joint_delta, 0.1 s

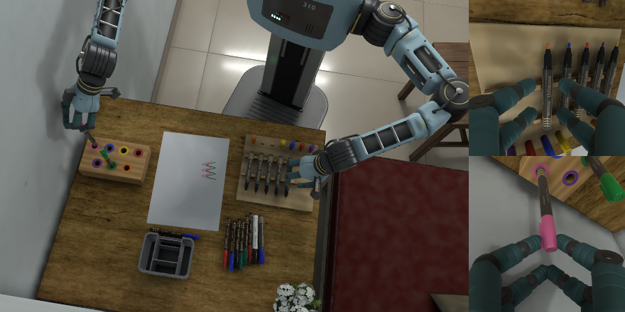R joints 111 48 -109 73 76 -69 -25, 668 -390 204, 51 -26 -82, 57 82 9, 10, tips 19 -11 129, 19 15 131, -19 5 127, -19 -4 128. L joints 97 61 -107 106 -78 60 -33, 486 197 62, 11 -35 -93, 27 -89 37, 23, tips 19 20 132, 19 -19 131, -19 -19 131, -19 19 131. Torso joints 577. Base. Camera 957 171 1235, -36 -13 -93, -44 90 4

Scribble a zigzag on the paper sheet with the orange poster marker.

R498500500500499502500490t500536472i501447443m500459453r500541452 L497497499499498496501498t500498500i500501500m500500500r500499500
